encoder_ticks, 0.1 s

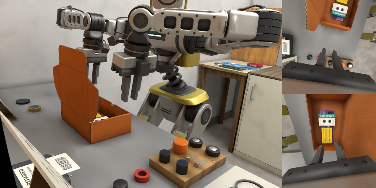R joints 99 24 -92 109 -86 90 -15, 389 -47 157, 7 -2 -100, 98 16 7, 35. L joints 109 56 -102 105 -72 84 -47, 430 221 182, -1 -17 -98, -100 8 0, 22. Torso joints 330. Base. Camera 850 695 391, -67 -68 -30, -73 69 5
3176,2324,1000,3288,1070,3070,1878,35,3287,2682,887,3237,1233,3005,1510,22,330,0,0,2048

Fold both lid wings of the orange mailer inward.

3230,2312,1038,3291,1090,3115,1741,26,3287,2682,887,3237,1233,3005,1511,22,330,0,0,2048
